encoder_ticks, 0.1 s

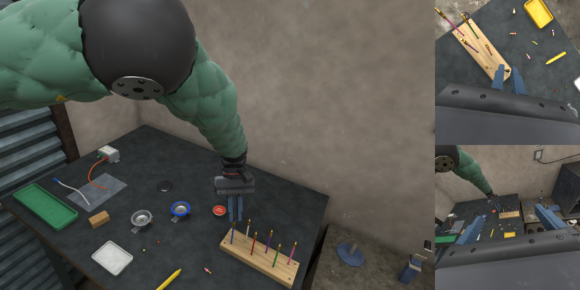R joints 46 47 -24 137 -108 63 11, 637 -120 560, 53 78 -34, 83 -55 5, 110. L joints 107 -14 140 94 86 73 19, 788 343 146, 3 -50 -87, -100 -4 -1, 15. Torso joints 819. Camera 648 -154 727, 12 83 -54, 99 -11 6
2572,2587,1776,3606,822,2760,2176,110,3264,1887,3637,3122,3026,2875,2266,15,819

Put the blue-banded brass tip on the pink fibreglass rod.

2570,2588,1778,3607,823,2759,2176,110,3231,1877,3609,3030,2858,2944,2083,15,820
